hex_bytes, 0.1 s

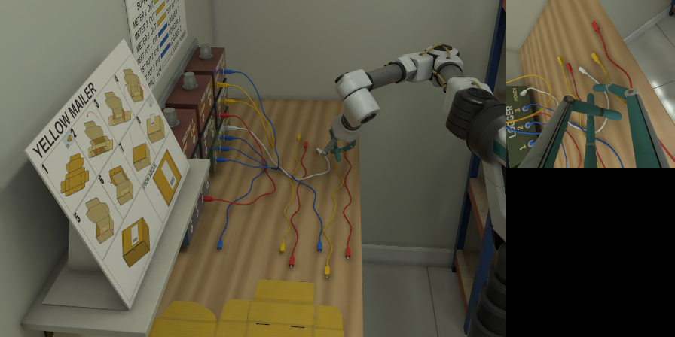R 204 974 1643, -22 79 58, 27 62 -74, 38, tips 0 53 154, 10 6 200, -10 6 199. Base. Camera 1038, -2 53 85, 100 3 0

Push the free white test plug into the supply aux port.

81D79F8F2800800800C89800800800800800800800800800800800800
